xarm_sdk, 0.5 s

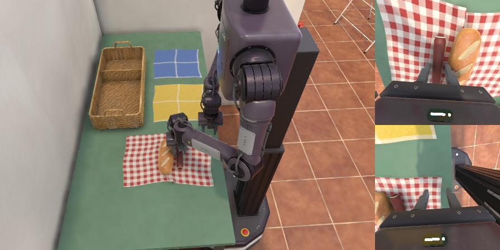R 138 -85 60, 0 0 -100, -100 2 0, 44. L 282 8 45, 0 0 -100, 100 -1 0, 38. Base. Camera 284 781 1149, -3 -64 -76, -100 5 0
right.set_servo_cartesian([137.6, -85.4, 60.2, 180.0, 0.2, -91.3])
right.set_gripper_position(343)
left.set_servo_cartesian([282.1, 7.8, 44.6, -179.9, 0.2, 89.7])
left.set_gripper_position(293)
base.move(0.0, 0.0, 0.0)

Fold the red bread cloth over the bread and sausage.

right.set_servo_cartesian([136.0, -85.8, 60.2, 180.0, 0.2, -91.3])
left.set_servo_cartesian([210.1, 82.0, 65.1, -179.9, 0.2, 88.9])
left.set_gripper_position(331)
base.move(-0.1, -0.2, 0.0)
